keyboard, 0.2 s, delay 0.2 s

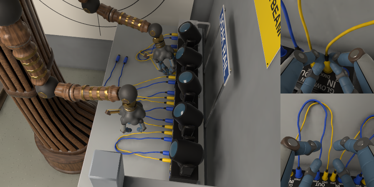R -12 1232 654, 9 100 0, 66 -6 75, 43, tips 0 -31 179, 32 0 179, 1 31 179, -31 0 179. L 204 1315 1074, 36 85 -37, -55 52 65, 10, tips 0 16 176, 16 -3 177, 7 -14 174, -12 9 173. Base. Camera 1391, 1 82 57, 100 -2 0

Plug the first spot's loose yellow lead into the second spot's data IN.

L> d1 x10
